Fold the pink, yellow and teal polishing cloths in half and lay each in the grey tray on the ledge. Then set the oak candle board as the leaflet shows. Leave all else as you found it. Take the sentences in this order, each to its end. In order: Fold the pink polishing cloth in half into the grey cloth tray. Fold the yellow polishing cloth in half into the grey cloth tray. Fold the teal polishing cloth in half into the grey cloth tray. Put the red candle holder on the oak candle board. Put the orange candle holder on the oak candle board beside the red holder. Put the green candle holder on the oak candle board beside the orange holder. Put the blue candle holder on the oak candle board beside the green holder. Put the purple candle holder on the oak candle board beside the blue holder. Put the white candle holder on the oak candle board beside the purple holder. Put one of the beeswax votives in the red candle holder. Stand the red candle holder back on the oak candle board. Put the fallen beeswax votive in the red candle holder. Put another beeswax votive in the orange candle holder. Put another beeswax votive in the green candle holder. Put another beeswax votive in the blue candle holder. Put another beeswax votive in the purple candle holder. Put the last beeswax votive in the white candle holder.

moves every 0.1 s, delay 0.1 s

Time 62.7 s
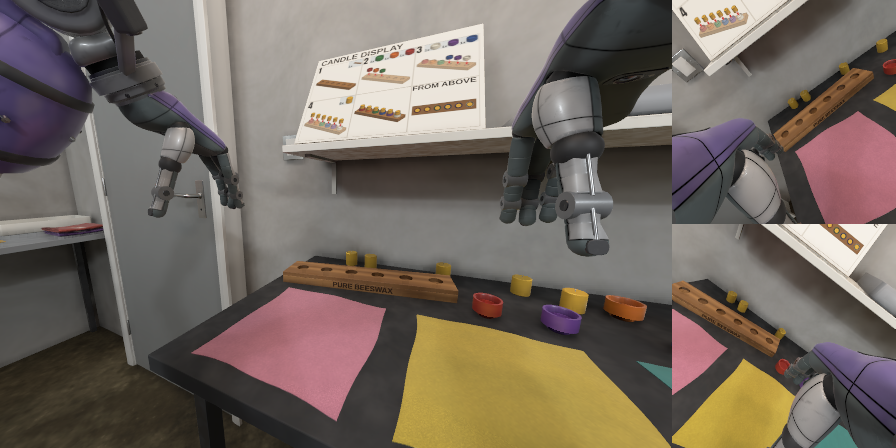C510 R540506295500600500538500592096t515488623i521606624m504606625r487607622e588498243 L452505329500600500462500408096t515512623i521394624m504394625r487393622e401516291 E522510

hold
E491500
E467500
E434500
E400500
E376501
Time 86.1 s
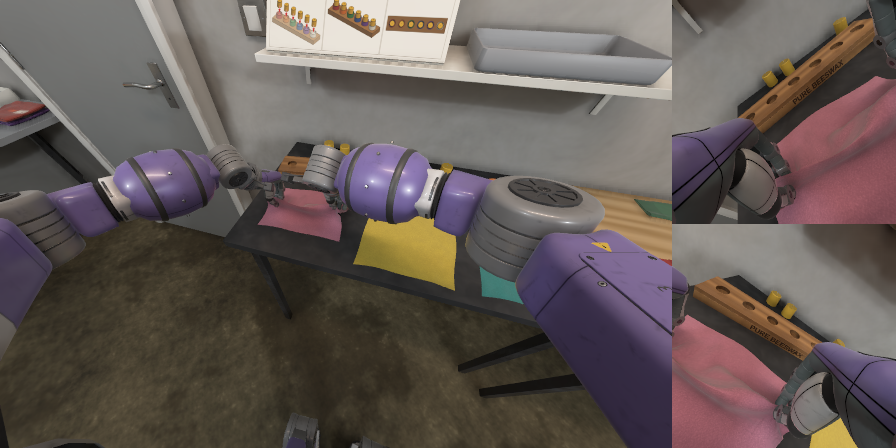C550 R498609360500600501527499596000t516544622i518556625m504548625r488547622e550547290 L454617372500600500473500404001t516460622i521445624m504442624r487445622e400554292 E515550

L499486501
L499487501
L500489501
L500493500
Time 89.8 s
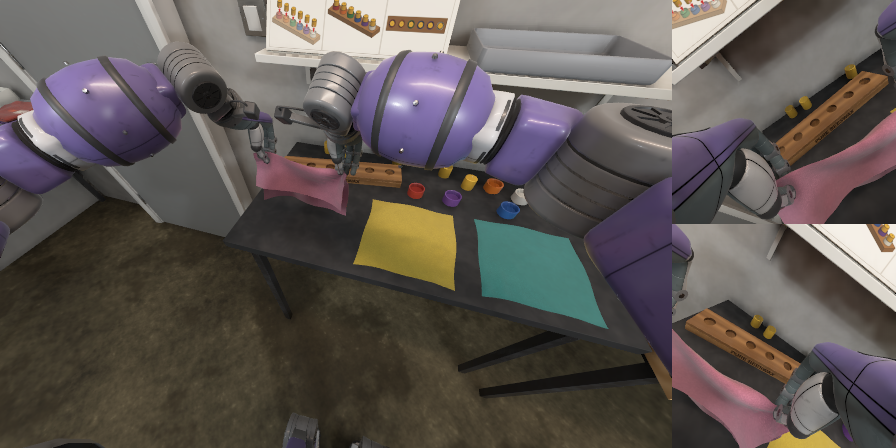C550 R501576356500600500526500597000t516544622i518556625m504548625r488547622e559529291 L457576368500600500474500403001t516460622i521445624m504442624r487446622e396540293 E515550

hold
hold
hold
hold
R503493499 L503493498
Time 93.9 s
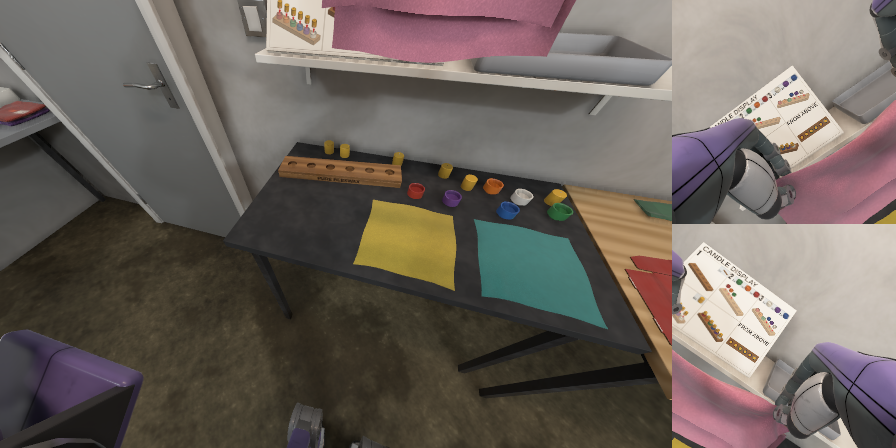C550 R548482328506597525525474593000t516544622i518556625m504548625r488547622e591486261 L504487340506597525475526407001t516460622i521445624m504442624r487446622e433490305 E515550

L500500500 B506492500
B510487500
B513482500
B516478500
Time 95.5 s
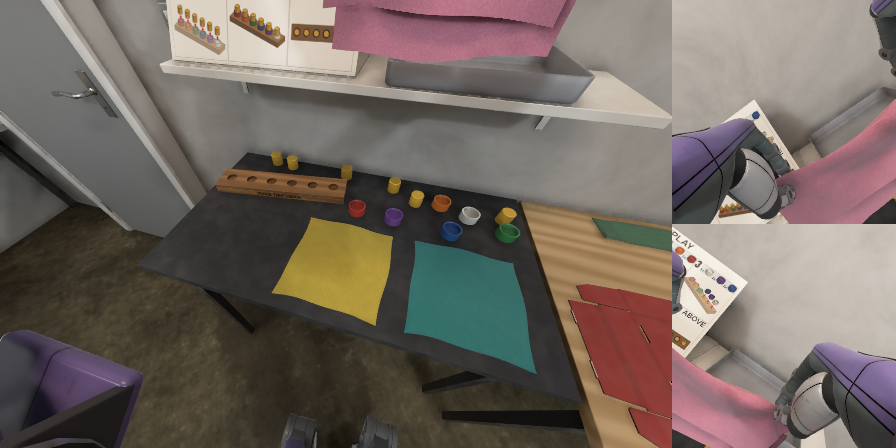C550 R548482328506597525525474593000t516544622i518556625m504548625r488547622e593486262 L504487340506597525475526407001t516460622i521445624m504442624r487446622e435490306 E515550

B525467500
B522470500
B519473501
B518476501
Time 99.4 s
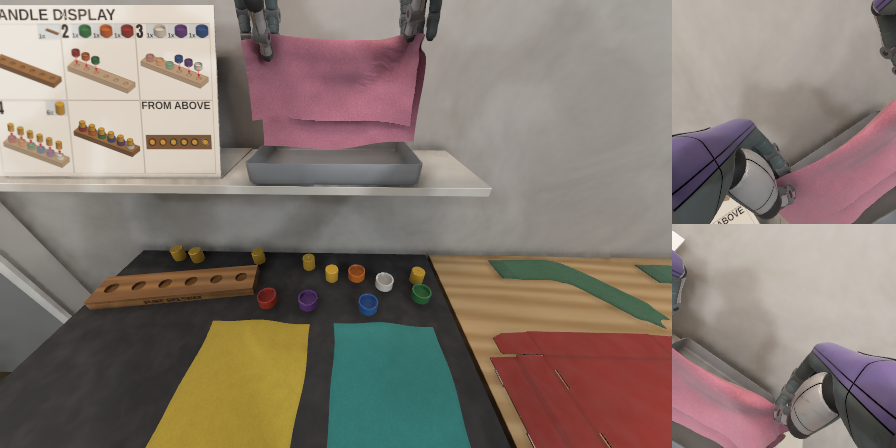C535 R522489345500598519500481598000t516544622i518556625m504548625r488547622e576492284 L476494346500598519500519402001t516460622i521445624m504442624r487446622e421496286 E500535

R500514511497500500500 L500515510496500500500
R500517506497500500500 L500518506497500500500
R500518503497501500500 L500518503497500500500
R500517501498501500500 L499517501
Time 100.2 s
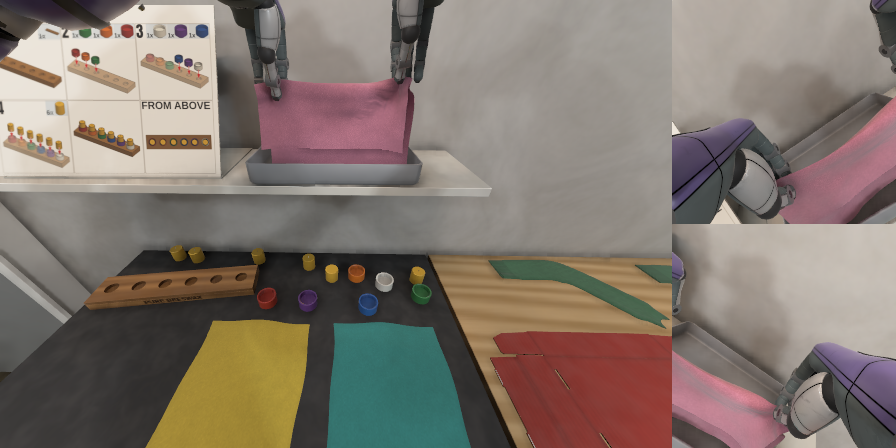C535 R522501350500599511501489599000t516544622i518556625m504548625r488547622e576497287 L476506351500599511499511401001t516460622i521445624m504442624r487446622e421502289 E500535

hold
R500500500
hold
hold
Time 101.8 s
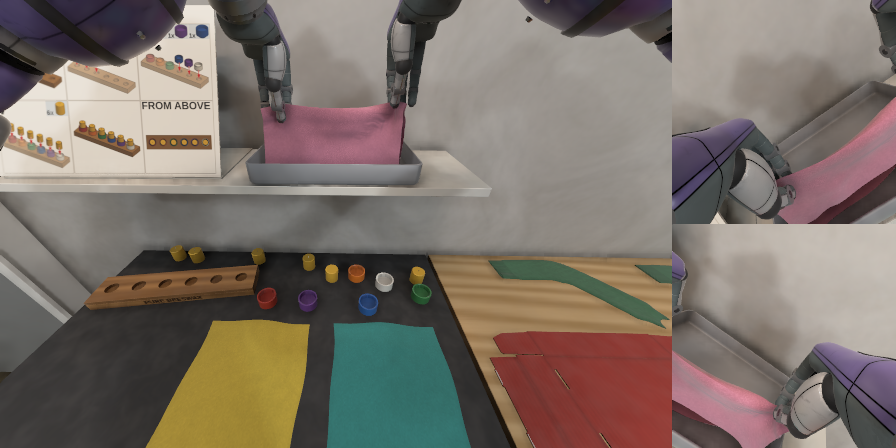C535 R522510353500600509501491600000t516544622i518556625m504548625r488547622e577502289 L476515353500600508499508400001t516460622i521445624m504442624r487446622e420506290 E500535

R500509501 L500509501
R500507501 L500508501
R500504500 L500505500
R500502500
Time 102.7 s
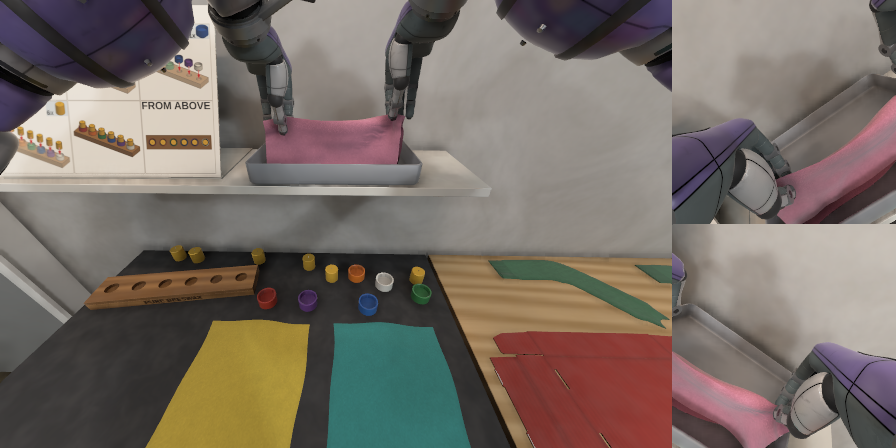C535 R522514353500600509501491600000t516544622i518556625m504548625r488547622e578504289 L476519353500600508499508400001t516460622i521445624m504442624r487446622e419509290 E500535

R500502502 L500501502
R500504506 L500503505
R500507510 L500505508
R500508513 L500507510
R500509513 L500507511
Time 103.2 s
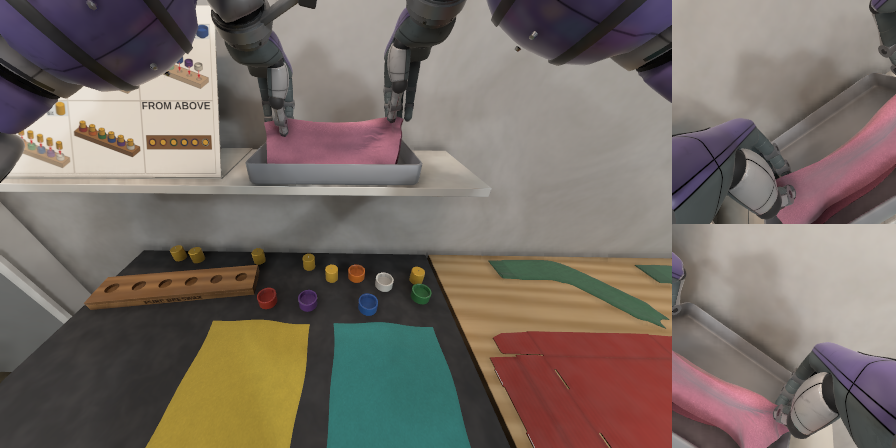C535 R522516356500600508501492600000t516544622i518556625m504548625r488547622e577505290 L476521356500600508499508400001t516460622i521445624m504442624r487446622e419510291 E500535

R500509513 L500507510
R500510513 L500507510
R500510513 L500507510
R500510512 L500507510
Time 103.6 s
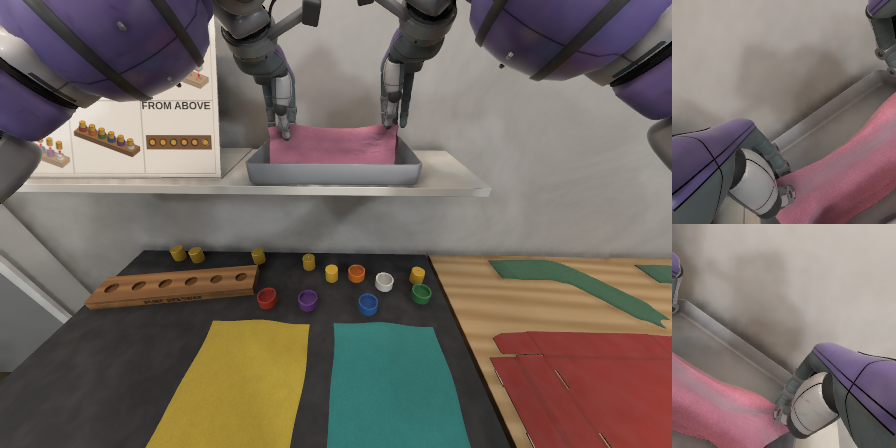C535 R522519361500600508501492600000t516544622i518556625m504548625r488547622e576507291 L476524360499600508499508400001t516460622i521445624m504442624r487446622e420511292 E500535

R500511512 L500508510
R500511512 L500509509
R501511512 L500509509
R501511511 L500508509
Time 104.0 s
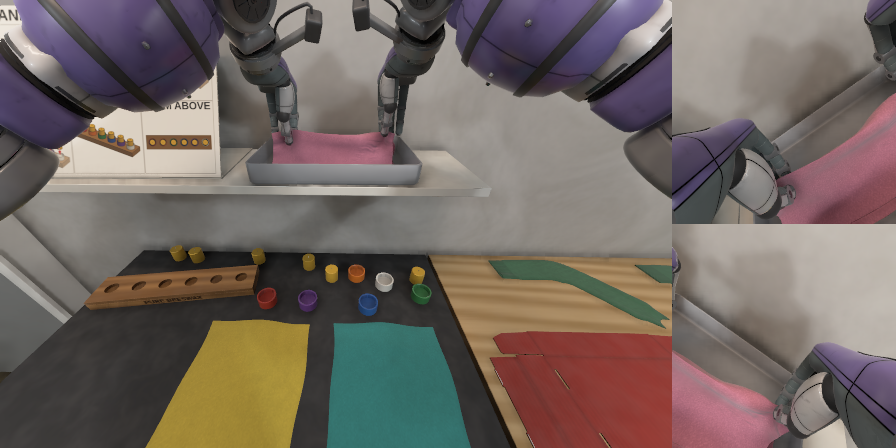C535 R522524366500600508500492600000t516544622i518556625m504548625r488547622e574509293 L476527364499600508499508400001t516460622i521445624m504442624r487446622e422513293 E500535

R500512512 L500508509
R499512511 L500509509
R500512511 L500510509
R500512511 L500510508e501502501
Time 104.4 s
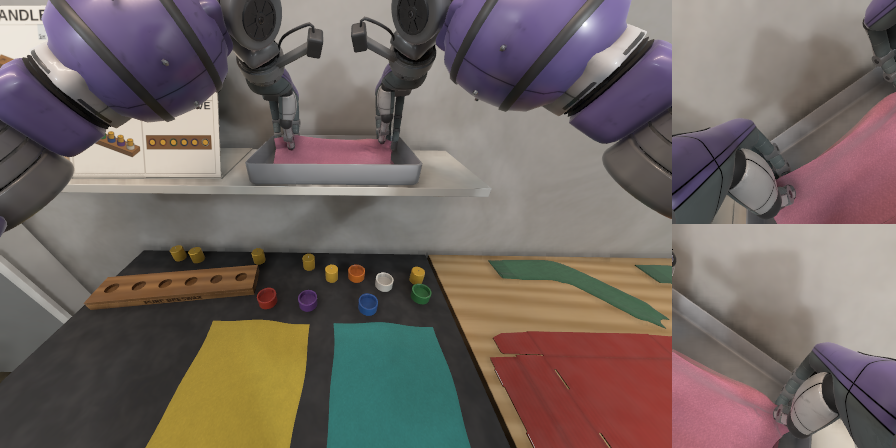C535 R522529371500600508500492600000t516544622i518556625m504548625r488547622e573512294 L476531368499600508499508400001t516460622i521445624m504442624r487446622e423515294 E500535

R501512510 L500509508
R500511509 L500508507
R500510509 L501508506
R500508507 L500506505
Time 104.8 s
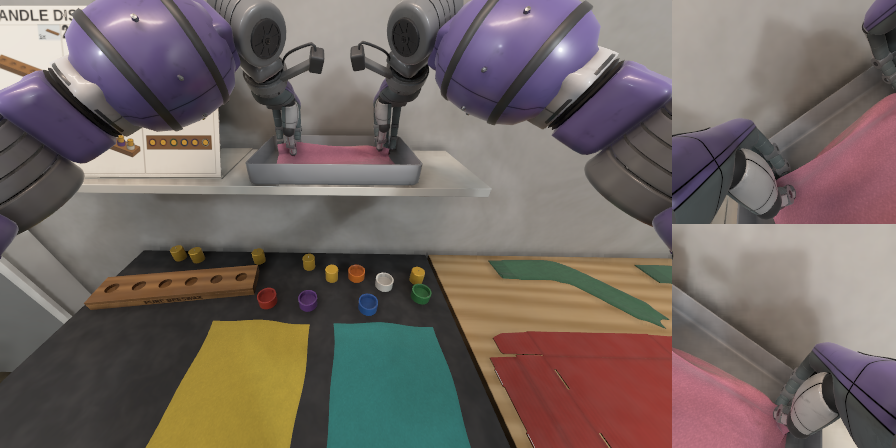C535 R523534376500600509501491600000t516544622i518556625m504548625r488547622e571514295 L476535371499600508499508400001t516460622i521445624m504442624r487446622e424516295 E500535

R500506504 L500504504
L500502502
hold
hold
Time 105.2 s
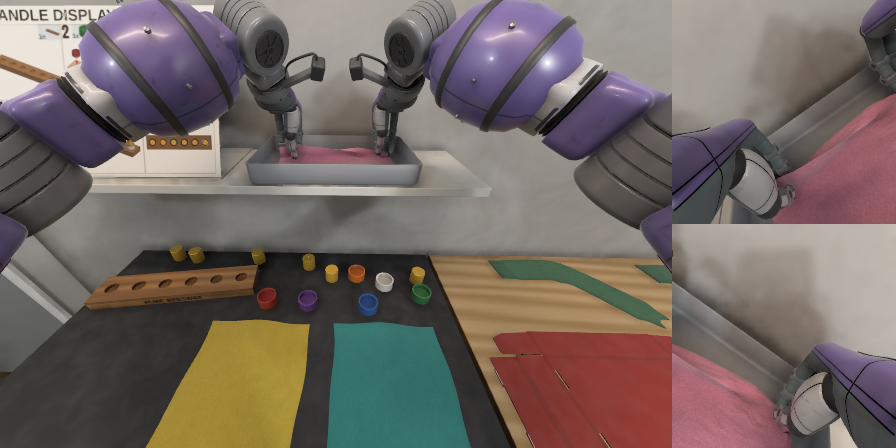C535 R522536378500600509500491600000t516544622i518556625m504548625r488547622e570515296 L476536373499600508499508400001t516460622i521445624m504442624r487446622e425517295 E500535

Rt502521489i502484493m501492495r500502500 Lt500499500i499501499m500499500r500498500
Rt501505497i502495498m500504499r499511501 Lt500506502i500495501m500495501r500492500
Rt499487502i502509500m500517500r499522502 Lt499514502i500488501m500490501r500486500
Rt498479503i500513501m500521501r500516500 Lt499516502i500486501m500490501r501489500
Rt498477503i500515501m500519501r501508498 Lr500490500
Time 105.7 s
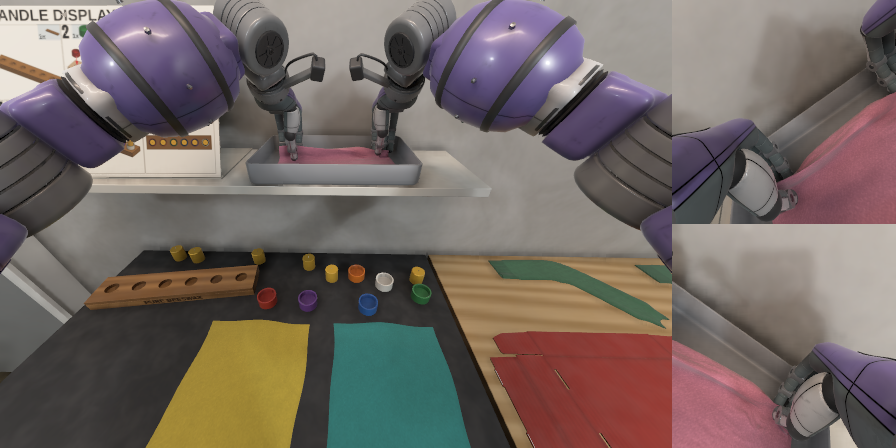C535 R522536378500600509501491600004t516540622i521560624m504557625r487562623e570515296 L476536373499600508499508400017t515468624i521438625m504435625r487437622e425517295 E500535

Rt499487501i500508501m500509500r501506498 Lr500495500
Rt499496500i500502500
hold
Rt500501500m500499500
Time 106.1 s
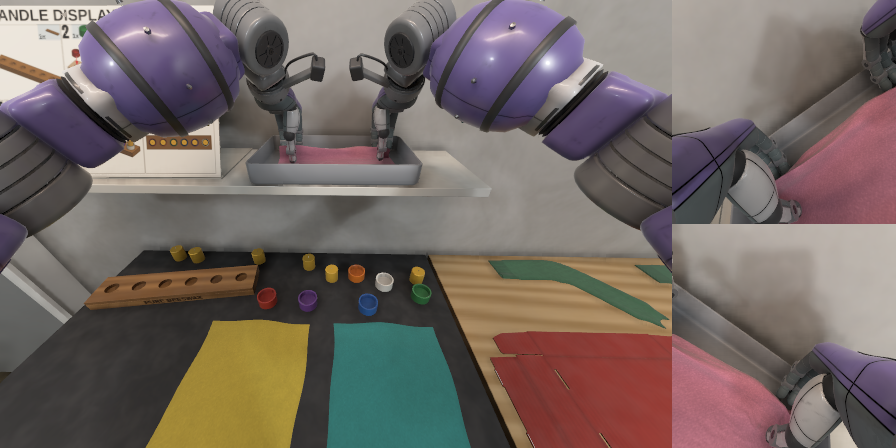C535 R523536378500600509501491600032t515523624i521570625m504570625r488571621e570515296 L476536373499600508499508400031t515476624i521430625m504430625r487430622e425517295 E500535

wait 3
R500495500501500500500 L500496503501500500500
R500489500502500500500 L500491506502500500500
R500482498503500500500 L500484506503500500500
R500478496504500500500 L500479505504500500500
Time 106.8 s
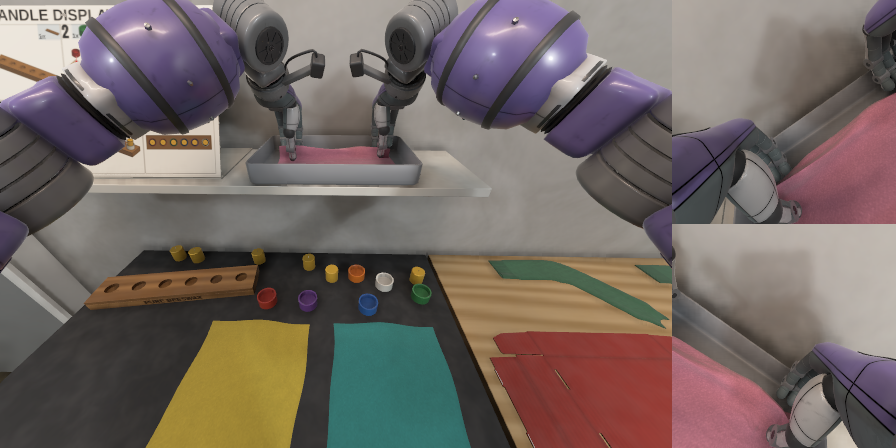C535 R523534378500599510501490599031t515524624i521570625m504570625r488571621e570514296 L476535374500600510500510400031t515476624i521430625m504430625r487430622e425517295 E500535

R500475493503500500500 L500477501
R500476491503500500500 L501476496503500500500
R500480487 L500479490503500500500
R500483482502500500500 L499481485503500500500
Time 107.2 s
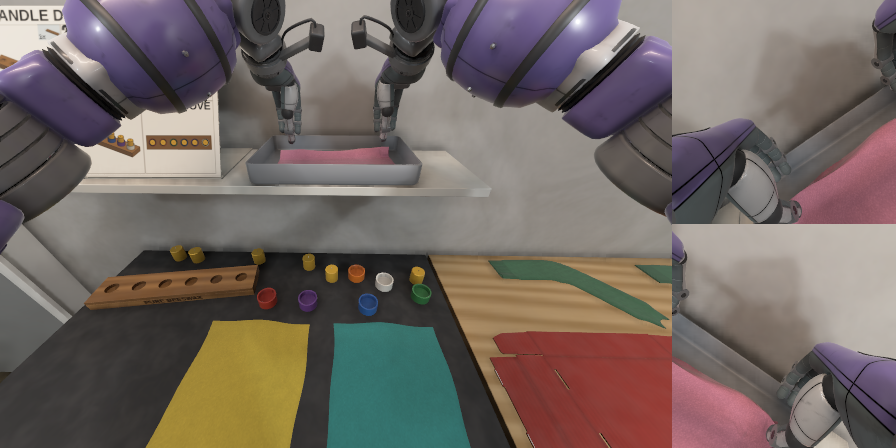C535 R522524375500599515501485599031t515524624i521570625m504570625r488571621e571510294 L476525375500599514499514401031t515476624i521430625m504430625r487430622e427513295 E500535

R500487479502500500500 L500486480e489491493
R500489477502500500500 L500488478501500500500
R500490477501500500500 L500489477502500500500
R499489477501500500500 L500489477
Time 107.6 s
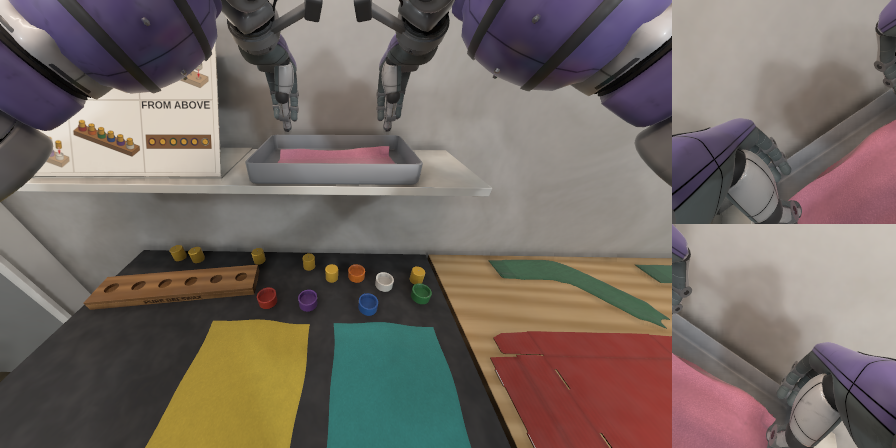C535 R523518367500598518501482598031t515524624i521570625m504570625r488571621e576508291 L476518367499598517500517402031t515476624i521430625m504430625r487430622e423509292 E500535

R499491479501500500500 L500491479501500500500
R500492481501500500500 L500492482501500500500
R501494486 L500493486
R500496491 L500495491501500500500
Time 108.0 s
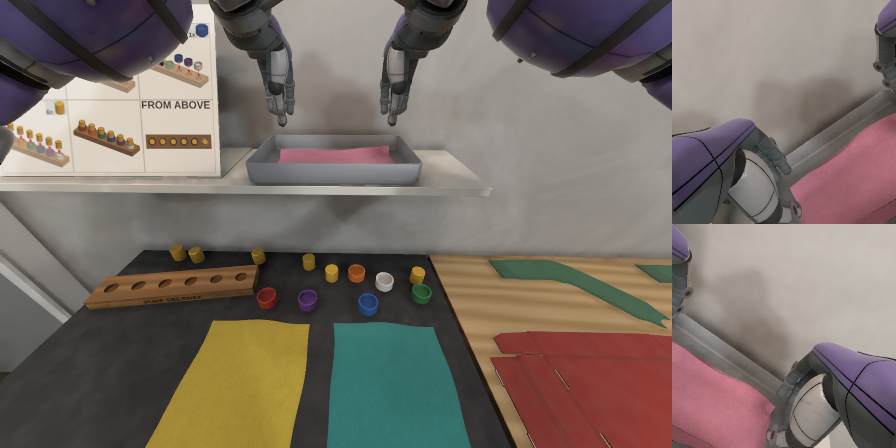C535 R522514358500598520501480598031t515524624i521570625m504570625r488571621e580506289 L476514358500598520500520402031t515476624i521430625m504430625r487430622e419508290 E500535

R499498496500500500500 L500498496
hold
hold
L500500500
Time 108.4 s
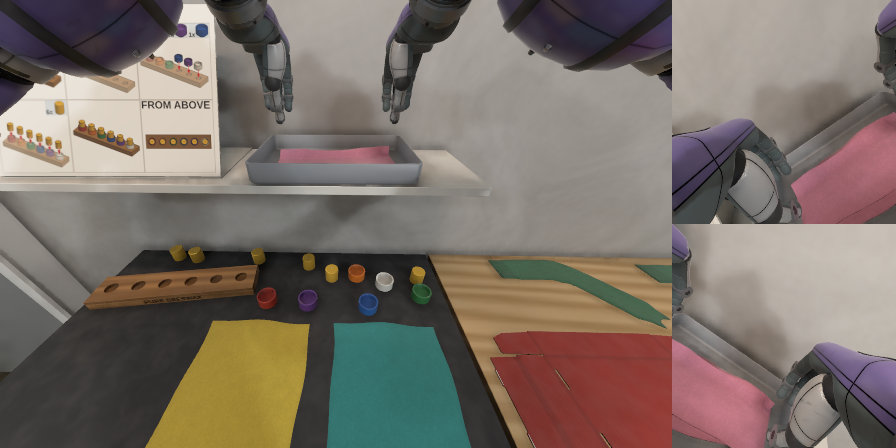C535 R522513355500598521501479598031t515524624i521570625m504570625r488571621e581505288 L476513355500598521500521402031t515476624i521430625m504430625r487430622e418507289 E500535

R500500498t500497500i500503500m500503500r500503500 L499500498t500503500i500497500m500497500r500497500
R499500491499500500500t500492500i500508500m500509500r500508500 L498500491499500500500t500508500i500491500m500491500r500492500
R497501481498500500500t500486500i500513500m500514500r500513500 L496501481498500500500t500513500i500486500m500486500r500487500
R494501469497499500500t500483500i500516500m500517500r500515500 L494501469496500500500t500517500i500483500m500483500r500486500
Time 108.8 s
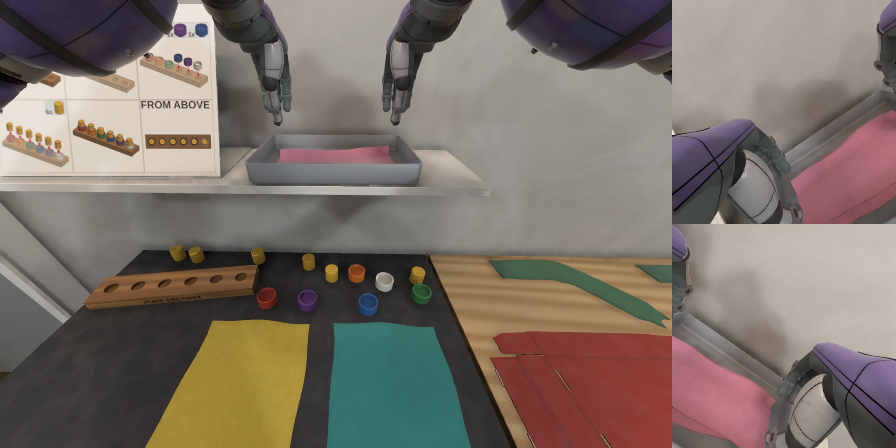C535 R522513353500598520501480598041t515519624i521575626m504575625r488576621e582505288 L475513353500598520500520402041t515481624i521425625m504425625r487425622e417507289 E500535

R493501459496500500500t500486500i500513500m500513500r500513500 L492501460495500500500t500514500i500487500m500487500r500486500e482496488
R492501455495500500500 L491501456495500500500
R492501455495500500500e504489492 L490502455495500500500e480493484
R490506457495500500500e504486491 L489506457495500500500r500499500e479493481
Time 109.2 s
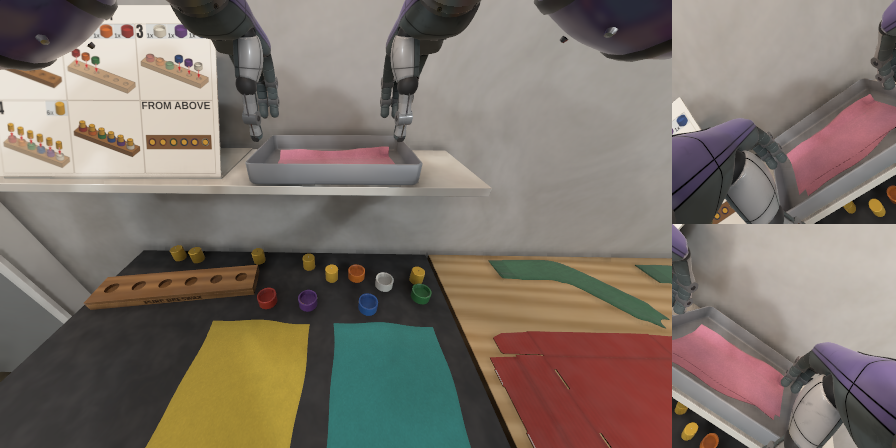C535 R519514336500599515500485599072t515503624i521590626m504590625r488590621e584503286 L472514336500599515500515401072t515496624i521410625m504410625r487409622e410506285 E500535

R487511460495500500500e502484490 L487510460495500500500e477493478
R483522469495500500500e498488495 L483521468495500500500e475500477
R480531478496500500500e493497503 L479531477496500500500e474512480
R478537487497500500500e489506510 L478537487497500500500e474520483
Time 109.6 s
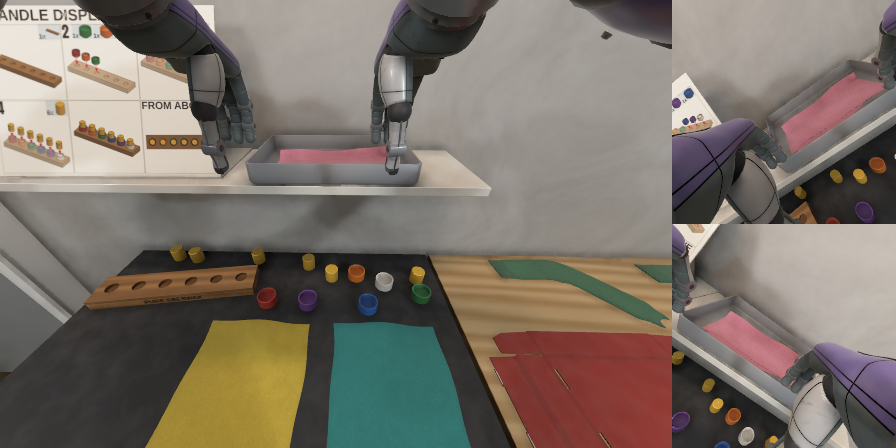C535 R513521321500600509501491600073t515503624i521590626m504591625r488591621e585498282 L466520321500600509500509400073t515497624i521410625m504409625r487409622e400505276 E500535

R478540492497500500500e487510513 L478539493497500500500
R478540494 L478540494497500500500
R478539493498499500500 L478539493
R479539493498499500500 L479539493498500500500
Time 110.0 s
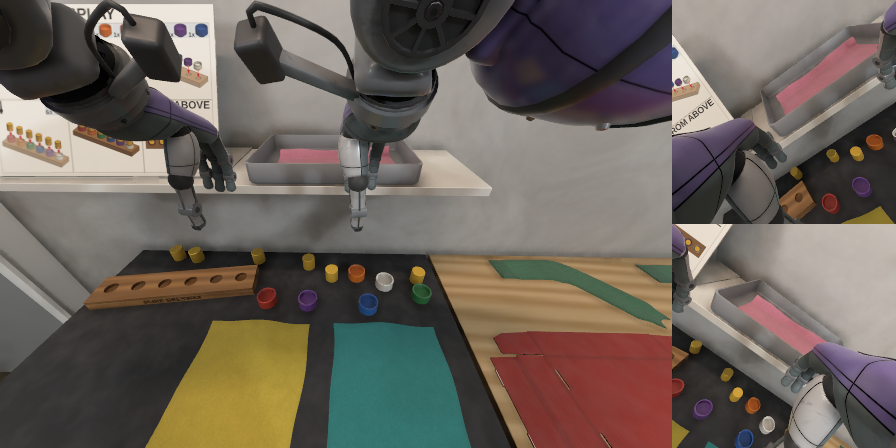C535 R504537316500600506501494600073t515503624i521590626m504591625r488591621e580501287 L456537317500600505500505400073t515497624i521410625m504409625r487409622e389514268 E500535

R478540493498500500500 L478540493498500500500
R478539494498500500500 L479539494498500500500
R478540493498500500500 L478540493498500500500
R479539493498500500500 L479539493498500500500
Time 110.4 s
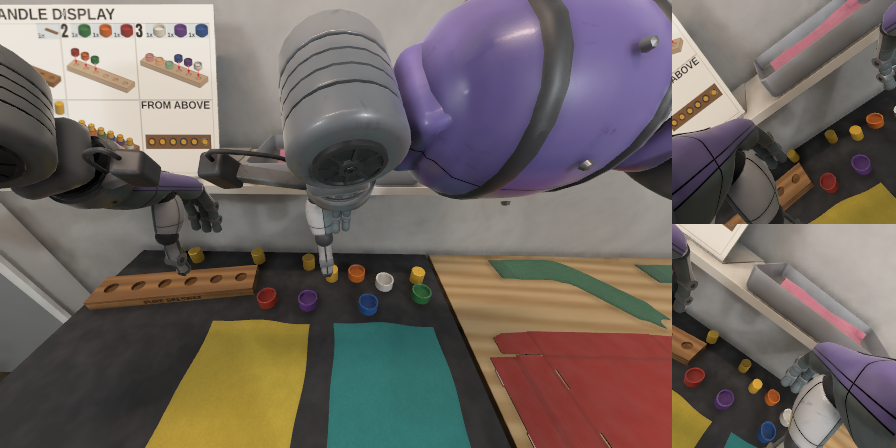C535 R495554313500600502500498600073t515503624i521590626m504591625r488591621e571507293 L447554314500600503500503400073t515497624i521410625m504409625r487409622e381524258 E500535

R480539493 L480539492498500500500
R481540492499501500500 L481540492
R483541491 L482541492499501500500
R485542489 L484542491
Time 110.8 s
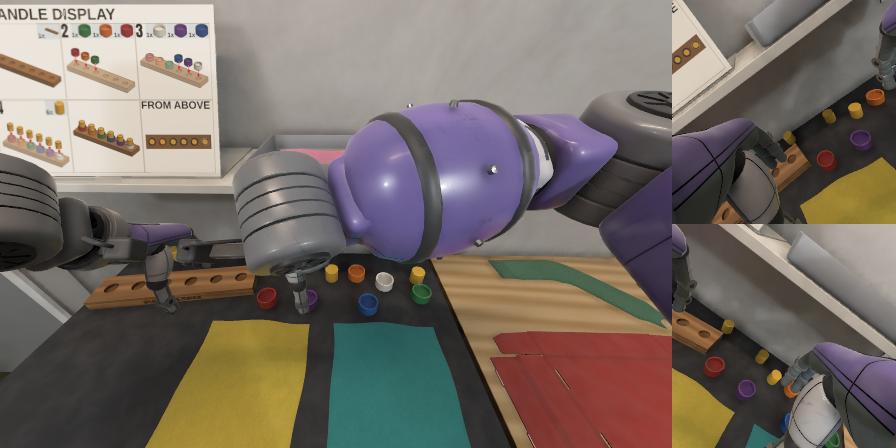C535 R486571310500600500501500600073t515503624i521590626m504591625r488591621e561515298 L439571310500600500500500400073t515497624i521410625m504409625r487409622e376531245 E500535

R486542488 L486542490
R487542488500501501500 L487542490500501500500
R487543489 L487543490
R487542489500501500500 L487542490
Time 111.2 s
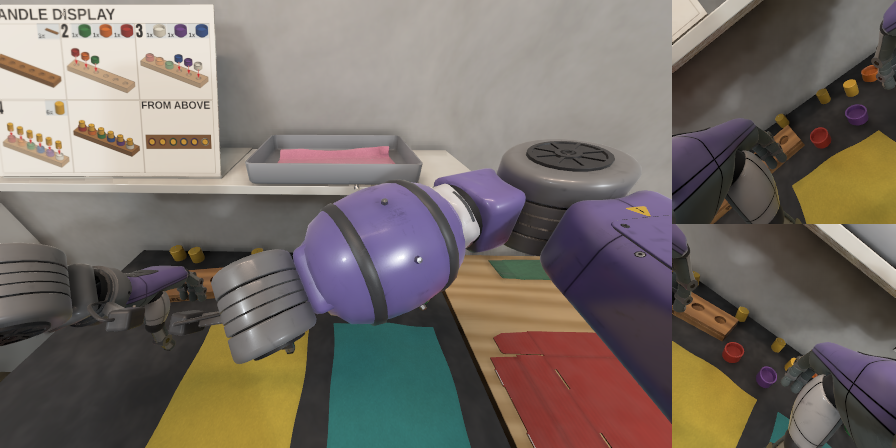C535 R480589305500600500502500600073t515503624i521590626m504591625r488591621e552526301 L433589306500600500498500400073t515497624i521410625m504409625r487409622e373534235 E500535

R487542488500501500500 L487542489500501500500
R488543489 L488543490
R490543491500501500500 L489544492
R493540494 L493541495
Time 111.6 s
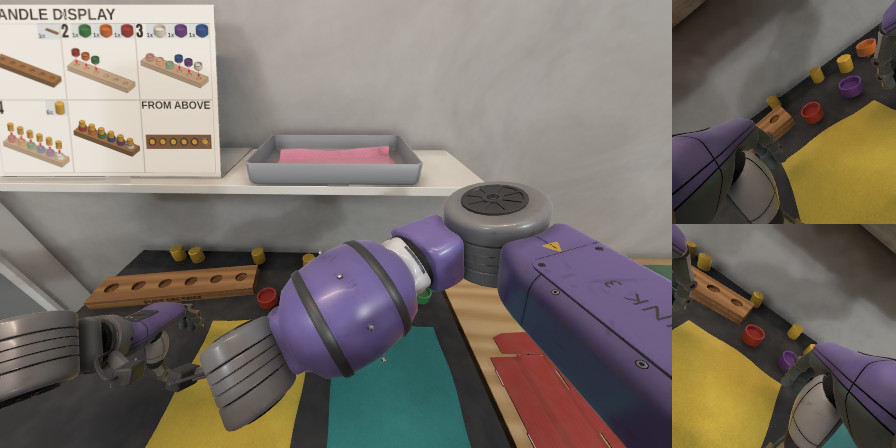C535 R474610300500600500503500600073t515503624i521590626m504591625r488591621e541540301 L427610302500600500497500400073t515497624i521410625m504409625r487409622e373536229 E500535

R496536496e494528495 L495536497
R498528498 L498528498
R500519500 L499520499
R500515500 L500515500
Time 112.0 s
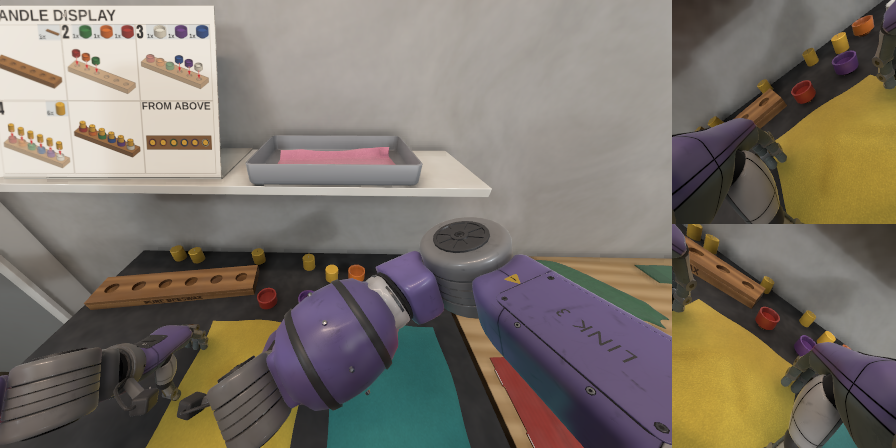C535 R473623299500600500504500600073t515503624i521590626m504591625r488591621e538549299 L426623301500600500497500400073t515497624i521410625m504409625r487409622e373540233 E500535

R500513500 L500512500
R500512500 L500511500500501500500
R500509500 L500510500
R500506500e502508499 L500507500500500500500
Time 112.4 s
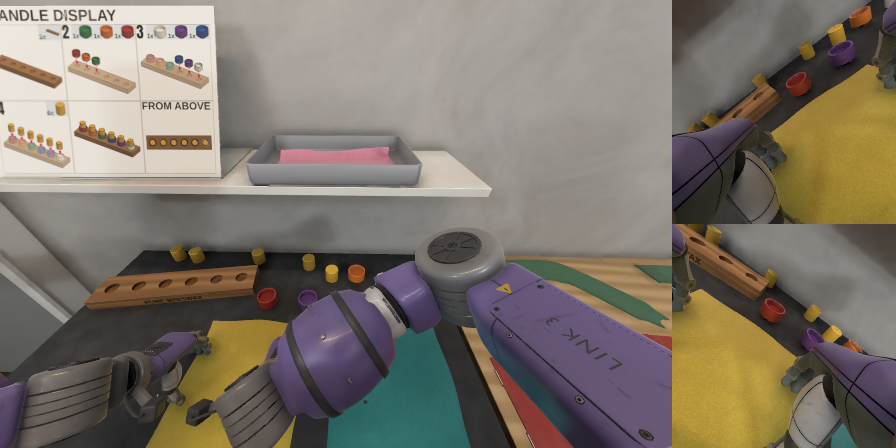C535 R473627299500600500504500600073t515503624i521590626m504591625r488591621e538552299 L426627301500600500496500400073t515497624i521410625m504409625r487409622e374541234 E500535

R500505500e503510498 L500505500
R500504500 L500504501
R500503500 L500503500
hold
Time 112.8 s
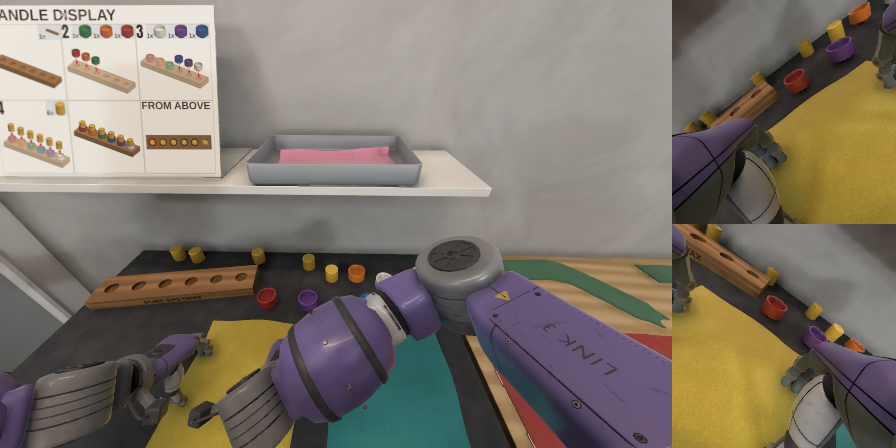C535 R473629299500600501504499600073t515503624i521590626m504590625r488591621e539555298 L426629301500600500496500400072t515497624i521410625m504410625r487409622e374542235 E500535

hold
Rm501500500 L500502500
Lm501499501
Rm501501500
Lm501498501
Rt500504500i500498500m500497501r500497500 Lt500497500i500503500m501502501r500502500
Rt500509500i500492500m500491501r500491500 Lt500492500i500509500m500508500r500508500
Rt500513500i500489500m500488500r500488500 Lt500488500i500513500m500512500r500512500
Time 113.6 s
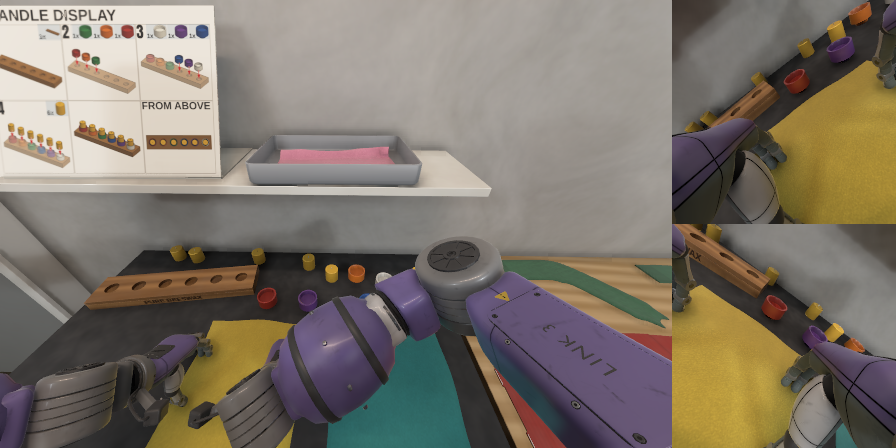C535 R473629299500600501504499600073t515503624i521590626m504591625r488590621e538555298 L426629301500600501496501400072t515497624i521410625m504410625r487409622e374542235 E500535

Rt500512500i500489500m500488500r500488500 Lt500488500i500512500m500512500r500512500
R500503499t500512500i500488500m500501500r500488500 Lt500489500i500512500m500499500r500512500
Rt500511500i500490500r500495500 Lt500490500i500505500r500505500
Rt500499500i500494500r500495500 Lt500491500i500505500r500505500
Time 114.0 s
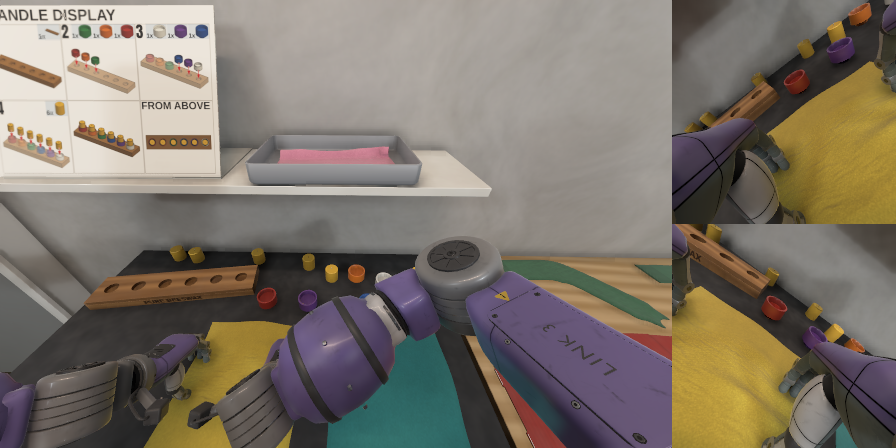C535 R473629299500600501504499600053t514512624i521577626m504584625r488574622e538555298 L426629301500600501496501400049t514485625i521426625m504415625r487425622e374542235 E500535

Rt501499500i500498500m500499500r500501500 Lt501500500i500501500m500503500r500501500
Rt501504500i500496499m500495500 L499503501t501495499i500505499m501506500
Rt501509499i500494498m500494499 Lt501491498i500508499m501507500r500501500
Rt501511499i500494499
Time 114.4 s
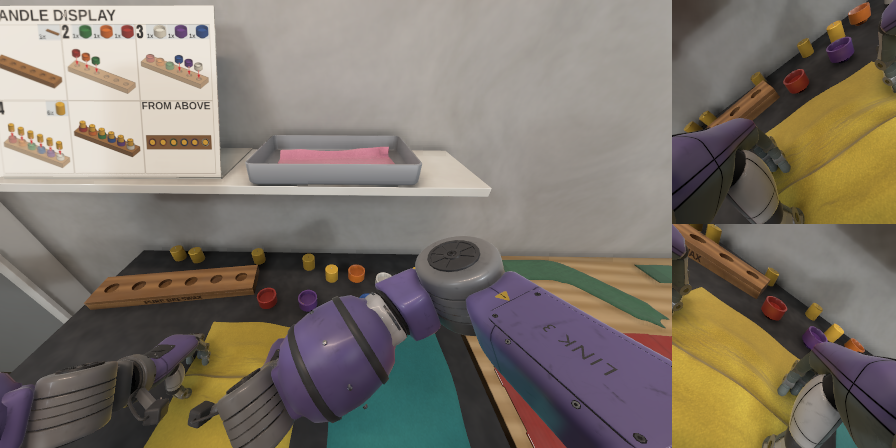C535 R473629299500600501504499600052t514513625i521574626m504586625r488574622e538555298 L426629301500600500496500400047t515483625i521428625m504415625r487427622e374542235 E500535

Rt501511499i500495499m500495500r500499500 Lt501492499m500506500r500502500
Rt501511499i500497500m500496500r500498500 Lt500495500i500503500m500507500r500503500
Rt501511499i500497500r500497500 Li500503500m500508500r500503500
Rt501509499i500497500m500496500r500497500 Lt500497500r500503500
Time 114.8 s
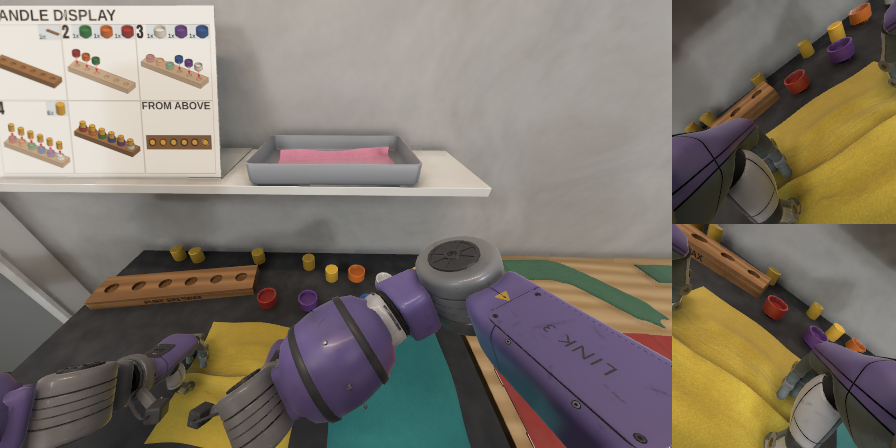C535 R473629299500600500504500600042t515518624i521568624m504582625r488573622e539555298 L426629301500600501496501400033t516473623i521434625m504416625r487429622e374542235 E500535

Rt501509499i500497500m500495500r500497500 Lt500497499i500503499m500509499r500503500
Ri500497500r500497500 Lt500497499i500503499m500509499r500503500
Rt501507499i500497500m500495500
Rt501506499i500497500m500494500r500497500 Lt500498500i500502500r500502500
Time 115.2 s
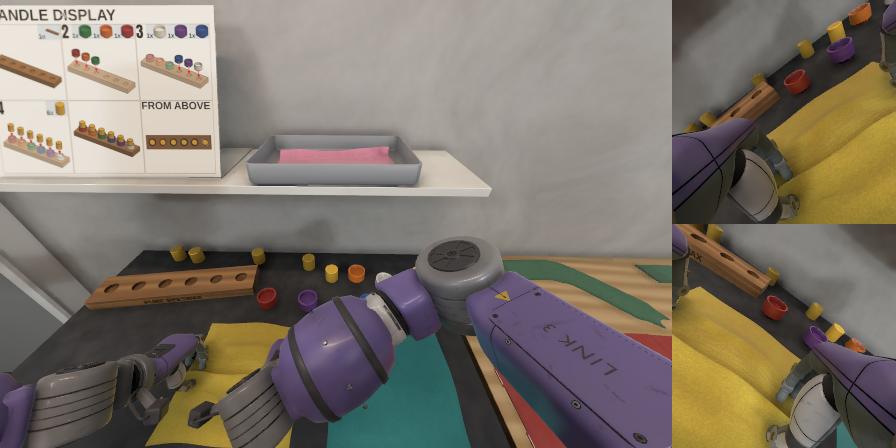C535 R473629299500600500504500600034t515524624i521564624m504580625r488570622e539555298 L426629301500600501496501400025t516470623i521438624m504420625r487433622e374542235 E500535

Rt500505499 Lm500506500
Rt500504500i500497500m500494500r500497500
Rt500503500m500493500 Lt500501500r500501500
Rr500498500 Lt500503501r500502500
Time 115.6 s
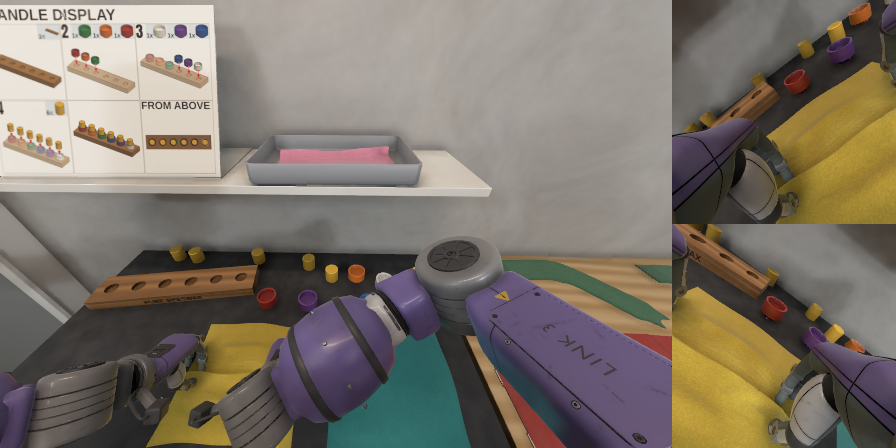C535 R473629299500600501504499600026t516530623i521562625m504579625r488566621e538555298 L426629301500600501496501400022t516468623i521440624m504422625r487435622e374542235 E500535

Rt500501500r500498500 Lt499504501i500499501
Rt500498501r500498500 Lt500504501i500498501m500505500
Rt499497501r500498500 Lt500503501
Rt499497501i500501501 Lt500503500
Rt499497501r500499500 Lt500502500
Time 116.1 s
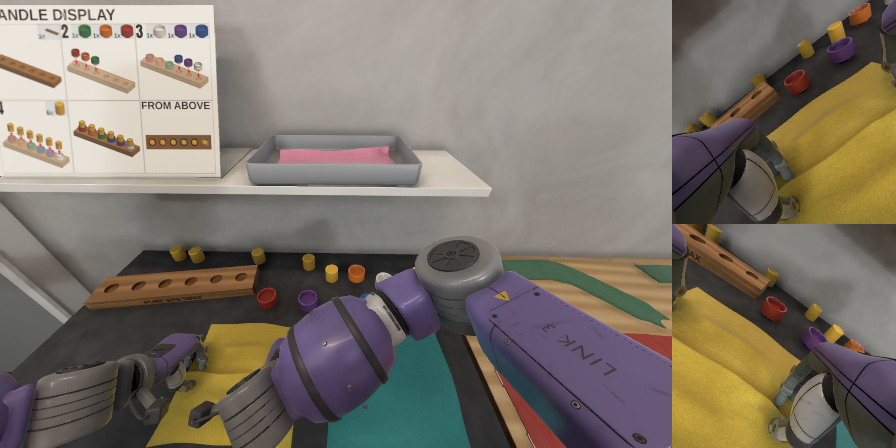C535 R473629299500600501504499600023t516530623i521560625m504577625r488563621e538555298 L426629301500600501496501400028t515473624i521438625m504422625r487436622e374542235 E500535

Rr500499500 Lt500501500
Rt500504499i500496499m500493499r500498500 Lt500494499i500503499m500507499
Rt501513496i500491497m500491498 Lt501486497i500507498m500509499
Rt501519493i499487495m500491498 Lt502480494i500511497m500511498
